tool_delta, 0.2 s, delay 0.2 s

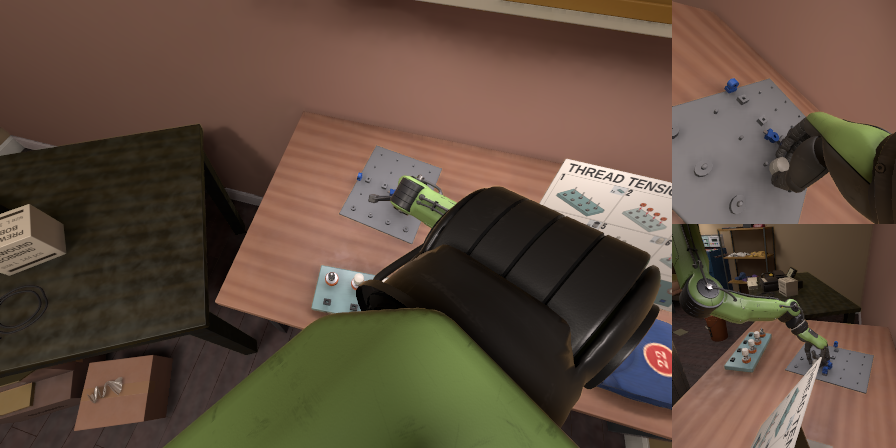R 193 760 469, 10 99 -3, 25 0 97, 20, tips 15 29 125, 24 64 126, 7 63 126, -10 40 66. Base. Head -40 62. Camera 785, 0 88 47, 100 0 0

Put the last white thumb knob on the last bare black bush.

R500500498500500501483t501514496i499496498m499495497r500500497 B500500500 E500500
